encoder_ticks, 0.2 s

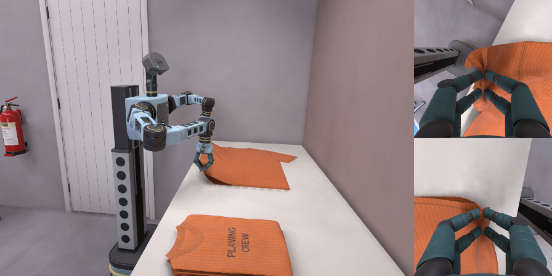R joints 71 58 -76 122 -97 94 60, 388 -199 76, -5 0 -100, -100 -4 5, 0, tips 18 -9 128, 19 7 128, -19 8 128, -19 -8 128. L joints 111 83 -108 138 -78 96 82, 294 273 131, -18 -1 -98, 87 46 -16, 1, tips 19 10 128, 19 -7 128, -19 -8 129, -19 8 128. Torso joints 645. Base. Camera 602 -1429 544, -15 96 -24, 99 16 1
2858,2712,1178,3439,940,3121,2735,0,18,-9,128,19,7,128,-19,8,128,-19,-8,128,3314,2992,815,3613,1163,3135,2979,1,19,10,128,19,-7,128,-19,-8,129,-19,8,128,645,0,0,2048

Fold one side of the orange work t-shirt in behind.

2863,2727,1188,3470,967,3140,2753,0,18,12,115,19,-25,104,-19,-24,105,-19,24,104,3335,2992,839,3611,1214,3176,2974,0,18,-12,115,19,25,104,-19,26,103,-19,-26,104,645,0,0,2048
